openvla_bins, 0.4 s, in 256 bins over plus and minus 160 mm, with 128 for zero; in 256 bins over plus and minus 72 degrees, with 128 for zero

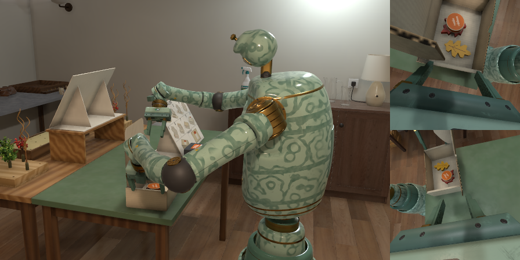R -173 19 1679, -10 92 -37, -98 -4 17, 50. L -169 210 1391, 8 74 66, 98 7 -19, 100. Base. Camera 646, 2 -97 -25

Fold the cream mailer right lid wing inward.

113 113 124 124 129 128 115 128 128 128 128 128 128 231 128 128 128
